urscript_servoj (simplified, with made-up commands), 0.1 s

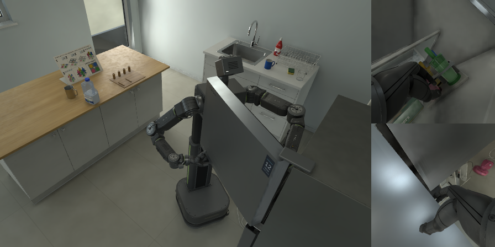R joints -28 39 14 123 136 -60 83, 347 -192 1227, 13 72 68, 36 61 -71, 60, tips 13 3 105, 20 76 105, 5 75 105, -8 34 55, -18 33 50. L joints 97 27 -108 77 12 -43 97, 756 105 1284, 66 -5 -75, -74 6 -67, 5, tips 13 -27 105, 13 -52 105, 6 -37 63, -9 -34 56, -18 -32 50. Torso joints 926. Base. Camera 1156 -664 2287, -70 28 -66, 34 94 4
right: servoj([-0.4913, 0.6858, 0.2422, 2.1501, 2.3668, -1.0414, 1.4425])
right: rq_move(65)
right: set_thumb([0.013, 0.003, 0.105])
right: set_index([0.020, 0.076, 0.105])
right: set_middle([0.005, 0.075, 0.105])
right: set_ring([-0.008, 0.034, 0.055])
right: set_little([-0.018, 0.033, 0.050])
left: servoj([1.6906, 0.4777, -1.8777, 1.3524, 0.2108, -0.7450, 1.6887])
left: rq_move(239)
left: set_thumb([0.013, -0.027, 0.105])
left: set_index([0.013, -0.052, 0.105])
left: set_middle([0.006, -0.037, 0.063])
left: set_ring([-0.009, -0.034, 0.056])
left: set_little([-0.018, -0.032, 0.050])
set_torso([0.926])
set_base([0.000, 0.000, 0.0000])

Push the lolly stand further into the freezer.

right: servoj([-0.4897, 0.6859, 0.2412, 2.1483, 2.3671, -1.0422, 1.4424])
right: rq_move(66)
left: servoj([1.6685, 0.4108, -1.8674, 1.2053, 0.2249, -0.6714, 1.6675])
left: rq_move(232)
left: set_thumb([0.013, -0.028, 0.104])
left: set_index([0.012, -0.057, 0.107])
left: set_ring([-0.009, -0.034, 0.055])
left: set_little([-0.018, -0.033, 0.050])
set_base([0.000, 0.000, -0.0004])
